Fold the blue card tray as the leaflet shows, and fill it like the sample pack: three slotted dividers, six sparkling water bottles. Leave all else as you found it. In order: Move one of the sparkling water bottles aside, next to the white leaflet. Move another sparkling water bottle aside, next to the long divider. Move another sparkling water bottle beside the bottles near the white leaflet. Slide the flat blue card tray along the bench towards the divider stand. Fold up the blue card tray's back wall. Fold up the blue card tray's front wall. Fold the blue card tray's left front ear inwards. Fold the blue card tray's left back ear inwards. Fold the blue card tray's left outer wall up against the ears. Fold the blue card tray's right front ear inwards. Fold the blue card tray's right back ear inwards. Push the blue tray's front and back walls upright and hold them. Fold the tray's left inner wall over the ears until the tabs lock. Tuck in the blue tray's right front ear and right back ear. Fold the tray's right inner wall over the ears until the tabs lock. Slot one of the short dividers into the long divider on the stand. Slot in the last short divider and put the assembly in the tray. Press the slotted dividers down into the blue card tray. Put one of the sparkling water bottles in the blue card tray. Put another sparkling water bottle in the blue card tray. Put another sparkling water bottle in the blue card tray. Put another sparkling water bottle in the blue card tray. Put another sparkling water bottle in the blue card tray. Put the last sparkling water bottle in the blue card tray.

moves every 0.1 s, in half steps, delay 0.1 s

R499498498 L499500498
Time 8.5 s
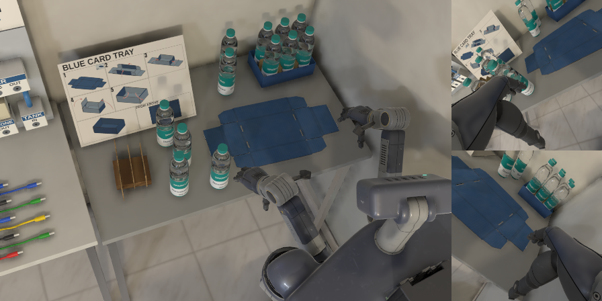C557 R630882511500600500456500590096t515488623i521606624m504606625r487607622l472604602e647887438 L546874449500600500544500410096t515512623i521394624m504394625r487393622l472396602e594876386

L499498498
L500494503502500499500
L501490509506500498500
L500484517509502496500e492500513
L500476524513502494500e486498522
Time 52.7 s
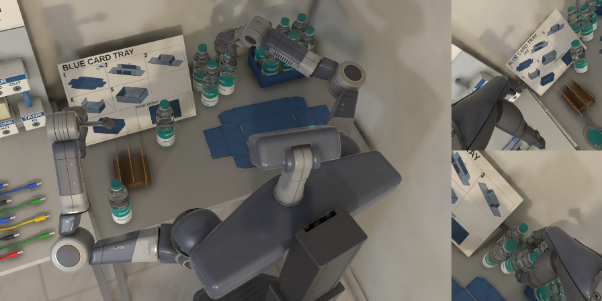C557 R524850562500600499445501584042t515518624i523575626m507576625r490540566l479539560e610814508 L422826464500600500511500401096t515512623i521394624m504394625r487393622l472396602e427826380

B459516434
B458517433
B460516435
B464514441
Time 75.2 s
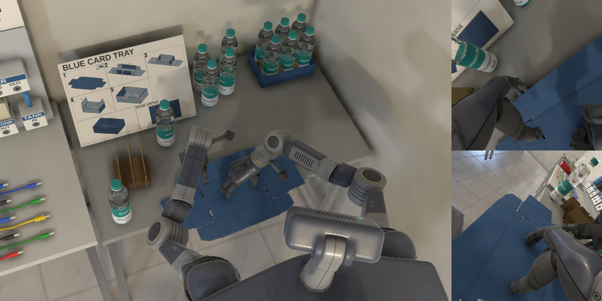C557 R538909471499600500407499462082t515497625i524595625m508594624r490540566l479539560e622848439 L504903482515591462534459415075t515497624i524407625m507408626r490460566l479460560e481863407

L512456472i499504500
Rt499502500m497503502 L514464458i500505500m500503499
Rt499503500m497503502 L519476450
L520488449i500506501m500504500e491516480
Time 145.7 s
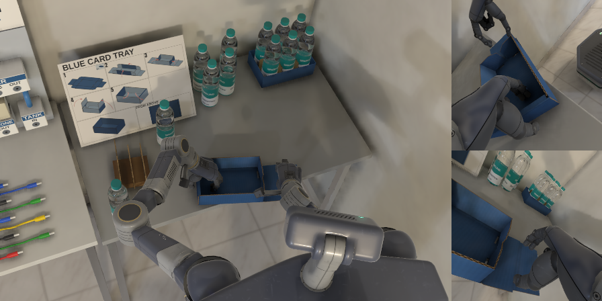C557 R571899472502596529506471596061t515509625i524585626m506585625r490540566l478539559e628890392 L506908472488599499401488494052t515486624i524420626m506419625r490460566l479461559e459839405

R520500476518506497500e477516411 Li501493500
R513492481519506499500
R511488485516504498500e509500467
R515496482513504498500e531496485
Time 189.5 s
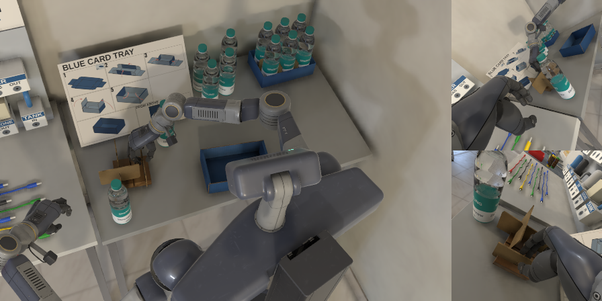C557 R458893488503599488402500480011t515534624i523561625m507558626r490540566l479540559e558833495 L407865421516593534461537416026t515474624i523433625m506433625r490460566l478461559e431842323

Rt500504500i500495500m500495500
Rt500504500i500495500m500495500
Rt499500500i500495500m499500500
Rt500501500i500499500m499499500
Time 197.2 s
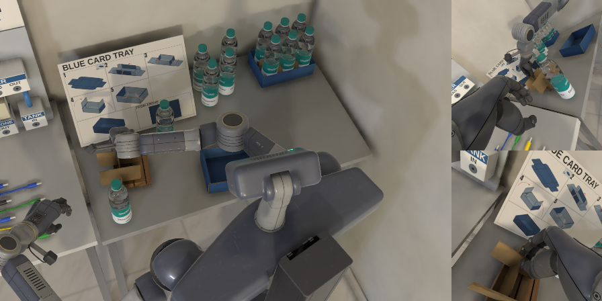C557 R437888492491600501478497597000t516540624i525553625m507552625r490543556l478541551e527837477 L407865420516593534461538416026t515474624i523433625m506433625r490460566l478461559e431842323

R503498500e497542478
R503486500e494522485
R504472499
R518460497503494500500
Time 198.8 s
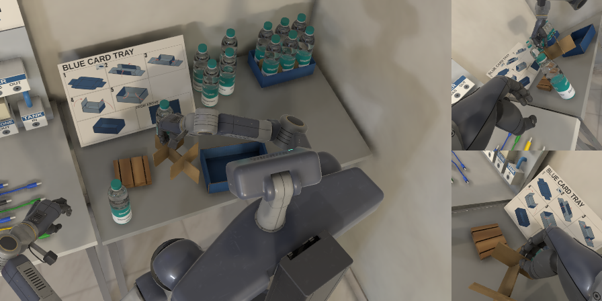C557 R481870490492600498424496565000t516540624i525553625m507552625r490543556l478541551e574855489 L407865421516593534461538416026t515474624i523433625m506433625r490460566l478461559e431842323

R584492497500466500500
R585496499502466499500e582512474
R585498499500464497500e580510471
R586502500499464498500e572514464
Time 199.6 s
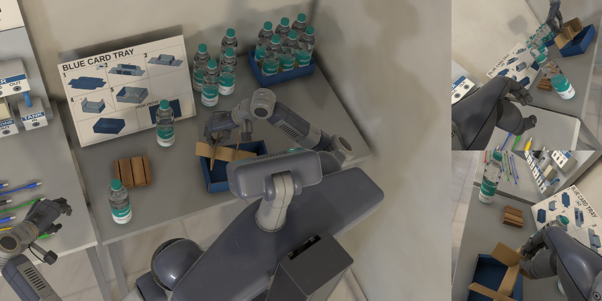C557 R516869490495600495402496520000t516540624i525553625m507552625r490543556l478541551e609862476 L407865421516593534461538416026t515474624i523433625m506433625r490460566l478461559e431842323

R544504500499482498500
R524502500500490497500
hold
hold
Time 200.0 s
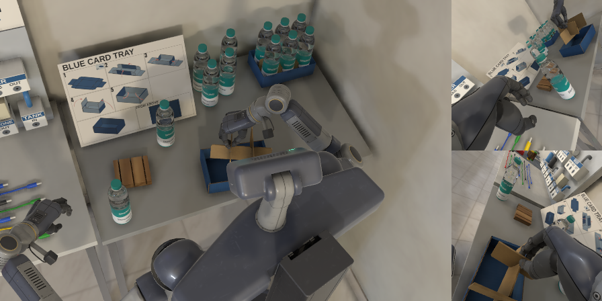C557 R528871490497600495400497502000t516540624i525553625m507552625r490543556l478541551e614864471 L407865421516593534461537416026t515474624i523433625m506433625r490460566l478461559e431842323

R502500499500500500500
R502500499
R499500498501500504500
R492502499502498510500
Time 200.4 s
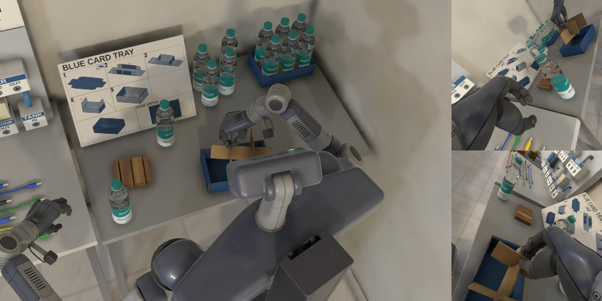C557 R528871490497600495400497501000t516540624i525553625m507552625r490543556l478541551e614864471 L407865421516593534461537416026t515474624i523433625m506433625r490460566l478461559e431842323

R494506499502496513500
R504510499
R507512500502500499500
R504516502500500490500t501524489i496488494
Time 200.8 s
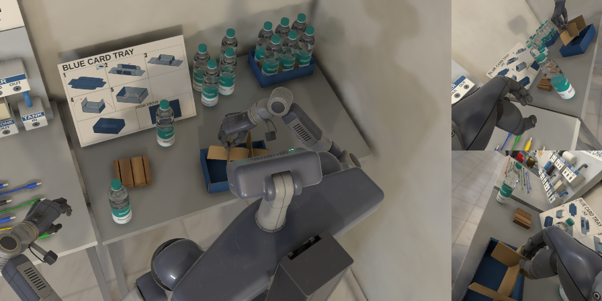C557 R527872490490599495400490500000t516540624i525553625m507552625r490543556l478541551e614868467 L407865421516593534461537416026t515474624i523433625m506433625r490460566l478461559e431842323

R499516498499496488500
R497514495500488493500
R497512492500480497500
R499508491502476499500
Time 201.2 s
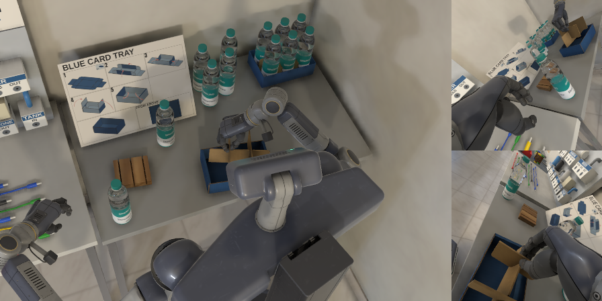C557 R527876490497600495400497493000t515540624i524553625m506552625r490543556l478541551e613866469 L407865421516593534461537416026t515474624i523433625m506433625r490460566l478461559e431842323

R499510491500478500500e497492510
R500518493500486500500
R499530496500492500500
R500540497
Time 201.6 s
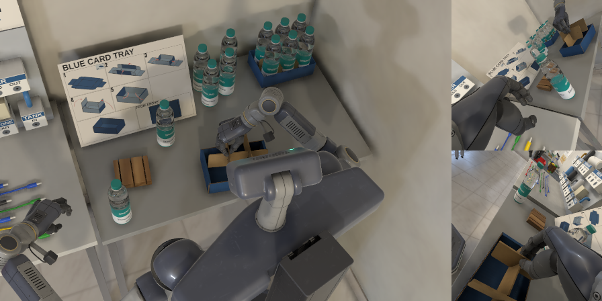C557 R526880488498600495402497479000t515540624i524553625m506552625r490543556l478541551e612866470 L407865421516593534461537416026t515474624i523433625m506433625r490460566l478461559e431842323

R502542499
R502536499
R502524499t501514495i498493497m499491495
Rt500501500i500499500m500499500
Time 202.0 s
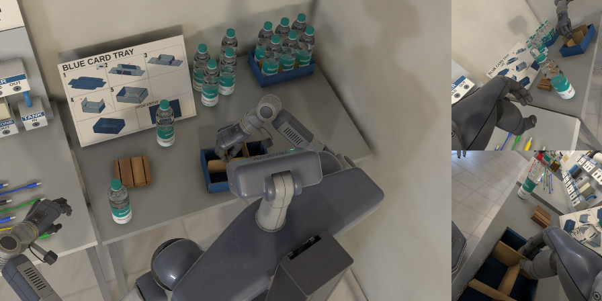C557 R526888488498600495402497479000t515540624i524553625m506552625r490543556l478541551e612870465 L407865421516593534461537416026t515474624i523433625m506433625r490460566l478461559e431842323

Rt500499500i500501500m500501500
Rt500498500i500503500m500503500
Rt500497499i500504499m500504499
Rt500493500i500507500m500510500r500499502l500499501
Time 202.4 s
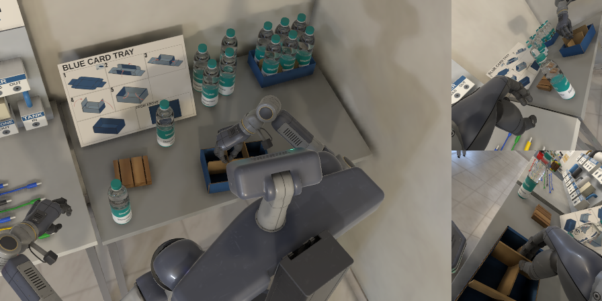C557 R526889488498600495402497479002t515537624i523555625m507554625r490543556l478541551e612871465 L407865421516593534461537416026t515474624i523433625m506433625r490460566l478461559e431842323

Rt500485500i500515501m500517500r500498503l500499503
Rt500478501i500522501m500522500r500497505
Rm500517500r500499506l501499505
R502500499i500510500r500500504
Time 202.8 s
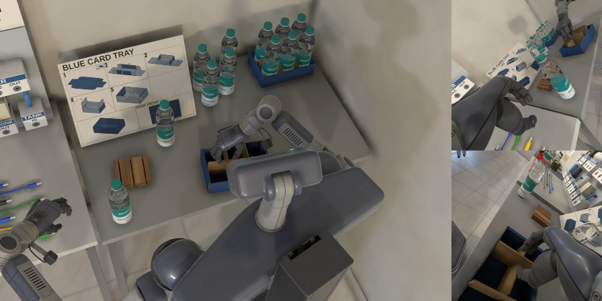C557 R526889488498600495402497479032t515523624i524570626m507571625r490541559l478540553e612871465 L407865421516593534461537416026t515474624i523433625m506433625r490460566l478461559e431842323

Rr500501503l500500503
Rr500500502l500500502
Rr500500502
hold
Rr500499501l501500501
hold
R502496499
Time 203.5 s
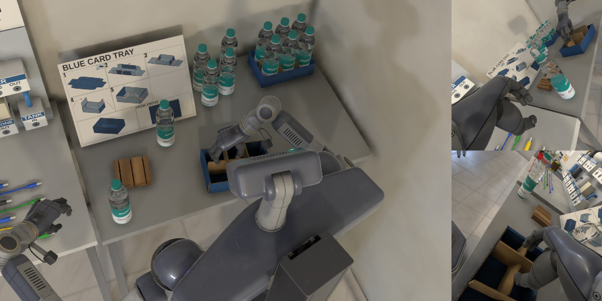C557 R526889488498600495402497479052t515513625i524580626m507580625r490541565l478540559e612871465 L407865421516593534461537416026t515474624i523433625m506433625r490460566l478461559e431842323

R502490499
R502484499
R502478499
R504472499
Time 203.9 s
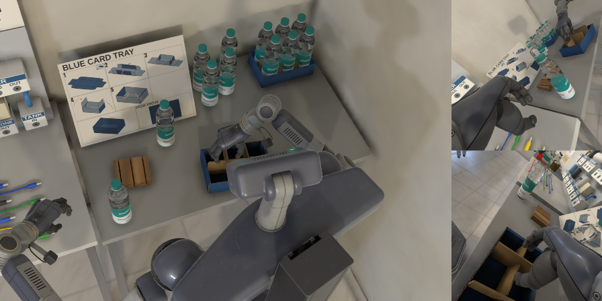C557 R526887488498600495402497479052t515513625i524580626m507580625r490540566l479540559e612870466 L407865421516593534461537416026t515474624i523433625m506433625r490460566l478461559e431842323

R504468499
R510472500e509484513
R525484504503502500500
R535494507504504502500
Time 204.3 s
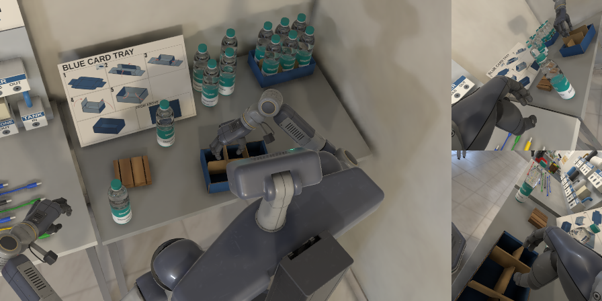C557 R527881488498600495402497479052t515513625i524580626m507580625r490540566l479540559e612867469 L407865421516593534461537416026t515474624i523433625m506433625r490460566l478461559e431842323

R533498506504502502500
R527500503504502502500
R520500503
R514504502
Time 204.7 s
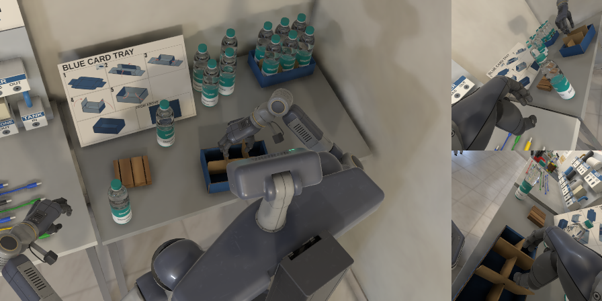C557 R533880490496600499402496481052t515513625i524580626m507580625r490540566l479540559e616868464 L407865421516593534461537416026t515474624i523433625m506433625r490460566l478461559e431842323

R507516500
R502524499502500499500
R502528499
R503528500
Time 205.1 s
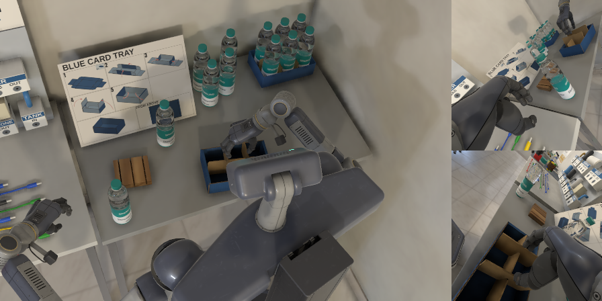C557 R535883490497600499402497481052t515513625i524580626m507580625r490540566l479540559e617870461 L407865421516593534461537416026t515474624i523433625m506433625r490460566l478461559e431842323

R502530499
R502532499500500500500
R502532499i500501500e501510484
R502528499m500501500
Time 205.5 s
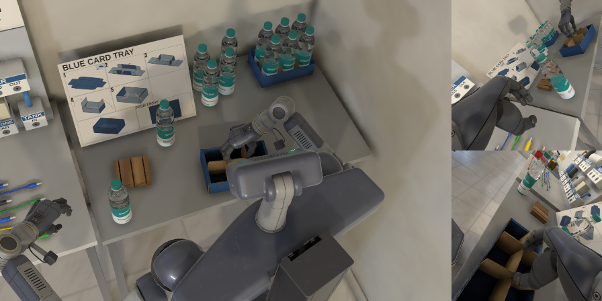C557 R535889490496600500402496481052t515513625i523580625m507580625r490540566l479540559e616873458 L407865420516593534461538416026t515474624i523433625m506433625r490460566l478461559e431842323

Rt499500500
R503508500t499499500i501501500
R503494500
R503470500t499498500
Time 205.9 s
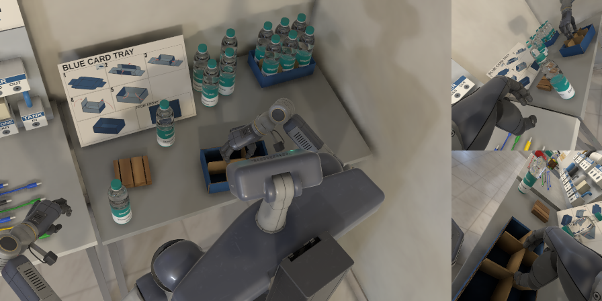C557 R535890490497600500402497481051t516514624i523580625m507580625r490540566l479540559e617873457 L407865420516593534461538416026t515474624i523433625m506433625r490460566l478461559e431842323

R502440499
R502432496
R500444497t500501500
R502464499t500501500
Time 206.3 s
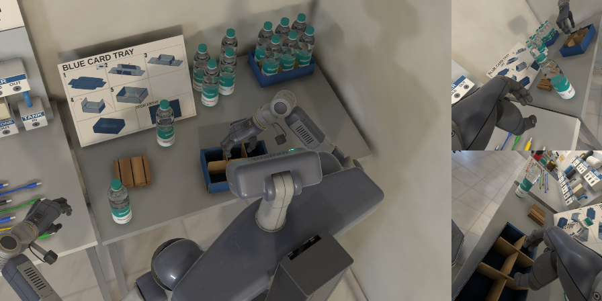C557 R535880491497600500402497481053t515513624i524581625m507581625r490540566l479540559e617869463 L407865421516593534461537416026t515474624i523433625m506433625r490460566l478461559e431842323

hold
R502498499
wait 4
R500500500
hold
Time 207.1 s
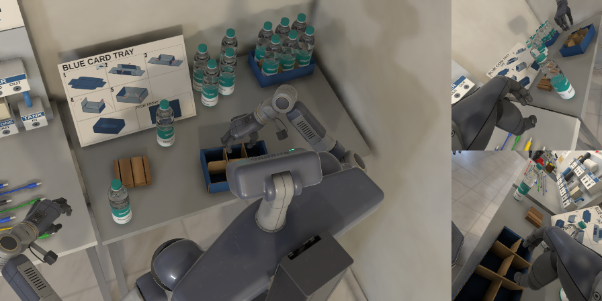C557 R535875491497600499402497481052t515513624i524581625m507581625r490540566l479540559e617866466 L407865421516593534461537416026t515474624i523433625m506433625r490460566l478461559e431842323

R502500499
hold
hold
R507486507500500503500e506490505 L512492506497502502500t500508500i500492500m500492500
R512470516499502506500e509484509 L526482516493504505500
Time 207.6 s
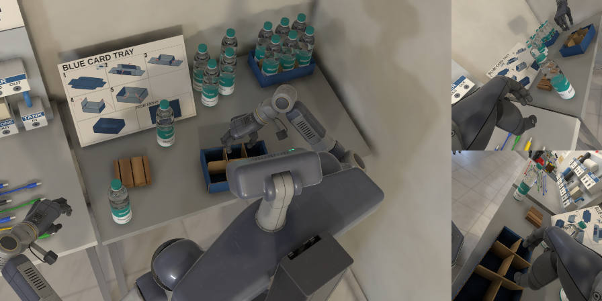C557 R535875491496600499402496481052t515513624i524581625m507581625r490540566l479540559e617866466 L407865421516593534461537416027t515474624i523432625m506432625r490460566l478461559e431842323

R520452528500504510500e509478513 L544472528490506507500t500506500m500494500
R524438537499504513500e510474517 L555464537486506508500
R528426544498504514500e509466523 L567460546483508510500
R531420547497504517500i500499500e507464524 L575458550481510511500
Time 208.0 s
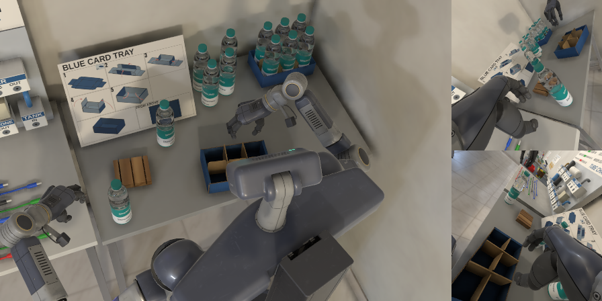C557 R539863498488599499402488484052t515513624i524581625m507581625r490540566l479540559e619861469 L417859428512596524455527415042t515481624i523425625m506425625r490460566l478461559e427835326

R532418549497504517500e507462524 L579462552481510511500
R532418549497504517500e505460524 L577464553482508513500
R530416550499506516500e503458525 L571466548484508512500
R531418547499506516500e500458524 L563472541484508509500
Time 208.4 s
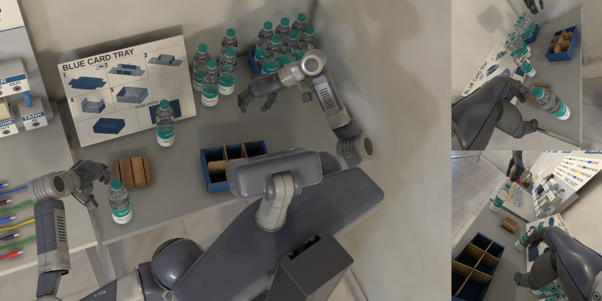C557 R545845509475597497404475488052t515513624i524580625m507581625r490540566l479540559e621853474 L433851439504600508447509416042t515482624i524425625m506425625r490460566l478461559e420819337

R527424542499504516500e499460523 L548478530489506505500
R525432539498504514500e498462521 L531484520493504505500
R518448529500504510500e497470517 L516492508
R510464517500502507500e498476511
